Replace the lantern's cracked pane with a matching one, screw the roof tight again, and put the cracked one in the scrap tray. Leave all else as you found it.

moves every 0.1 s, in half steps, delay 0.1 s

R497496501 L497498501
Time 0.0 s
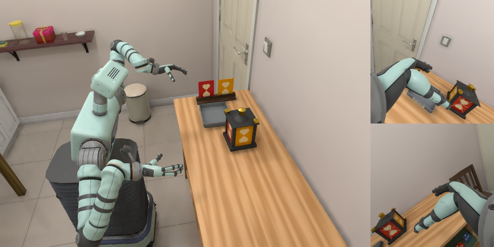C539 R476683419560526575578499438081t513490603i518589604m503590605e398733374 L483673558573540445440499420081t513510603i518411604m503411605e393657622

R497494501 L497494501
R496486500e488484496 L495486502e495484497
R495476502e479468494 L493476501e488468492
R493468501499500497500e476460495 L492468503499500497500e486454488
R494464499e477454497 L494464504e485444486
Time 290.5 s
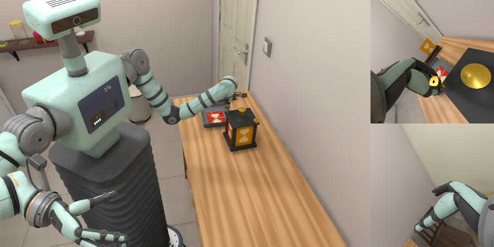C539 R464608317590526535537499407081t513490603i518589604m503590605e353635324 L543702527500600500496500400022t513479604i520445605m505444605e474689497

L497496505
hold
hold
hold
L499504497
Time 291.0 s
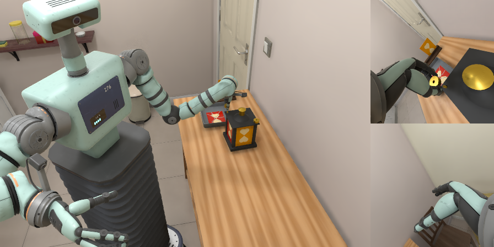C539 R464608317590526535537499407081t513490603i518589604m503590605e353635324 L543702528500600500496500400022t513479604i520445605m505444605e474689497

L500512496
L500516496
L499514497
L500510500
L499508502
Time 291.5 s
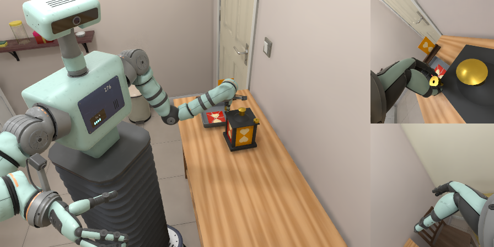C539 R464608317590526535537499407081t513490603i518589604m503590605e353635324 L543706526500600500496500400022t513479604i520445605m505444605e473690497

L499504502
L499504502t500492498
Lt500491498i499505499m501504499
Lt500490498
Lt500489498i499506499
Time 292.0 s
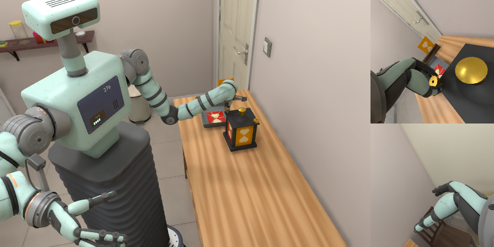C539 R464608317590526535537499407081t513490603i518589604m503590605e353635324 L543707526500600500496500400022t512479604i520445605m505444605e472690498

Lm500505498
Lt501490498
L499500502
L499496502
L501494503
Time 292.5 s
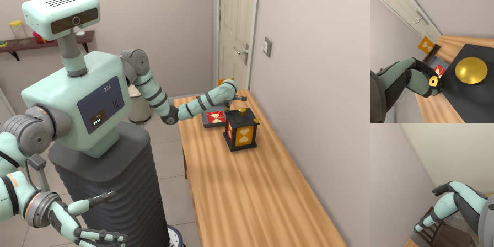C539 R464608317590526535537499407081t513490603i518589604m503590605e353635324 L543706526500600500496500400022t512479604i520445605m506444605e472690497

L501492503t502491498i499505499m499504499
L500492500t502493499i499504499m499503499
L500494500
L499500502
L499504502
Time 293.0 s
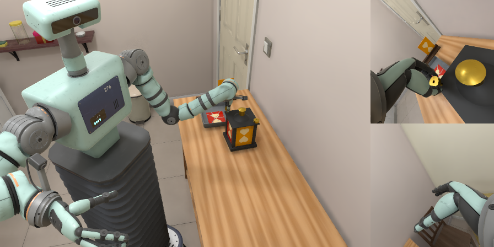C539 R464608317590526535537499407081t513490603i518589604m503590605e353635324 L543706526500600500496500400022t513479604i520445606m505444605e473689497

L499506502
L499506502
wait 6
L499498502
hold
Lt500493498i500504499
hold
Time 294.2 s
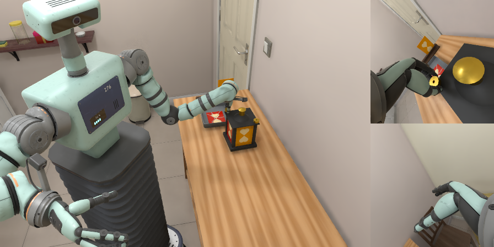C539 R464608317590526535537499407081t513490603i518589604m503590605e353635324 L543707526500600500496500400022t513479605i520445606m505444605e472690497

hold
L499502502t500492498
L499504502500506500500t501490498i499505499m500505499
L499502502498542499500e467510557
L499500502498578499500
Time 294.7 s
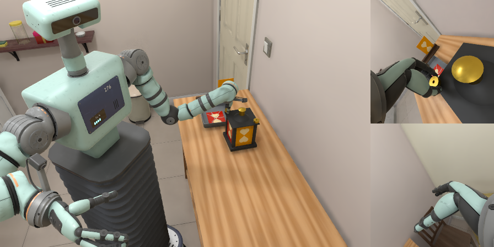C539 R464608317590526535537499407081t513490603i518589604m503590605e353635324 L543708526500600500494500400022t512479604i520445606m505444605e472690498

L498500504500596500500e434496628
L498500504499602502500t501488497i499506498m500505498
L499500502497604501500t501486497m500505498e442454643
L499500502497604501500i499506498
L496500503497606501500
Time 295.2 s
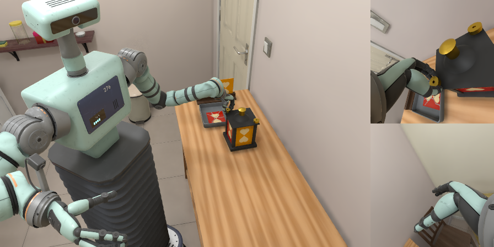C539 R464608317590526535537499407081t513490603i518589604m503590605e353635324 L543708526500600501420500440021t513480604i520446605m505445605e456686531

L496500503497606501500
L499500502497604501500e493428577
L498500504497602501500
L500500504498600499500t499488497e524448537
L500500504498600499500e540468513
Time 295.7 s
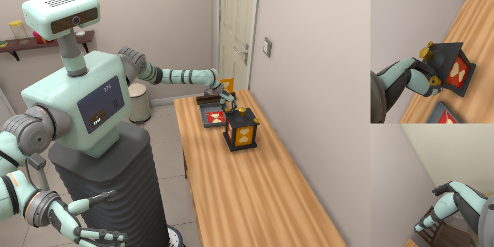C539 R464608317590526535537499407081t513490603i518589604m503590605e353635324 L543708526499600501406499534021t513478604i520445605m505444605e452667556

L501500503497602501500
L503500504499604502500
L503500504500604500500e581486476
L502500501498604499500
L502500501499604502500
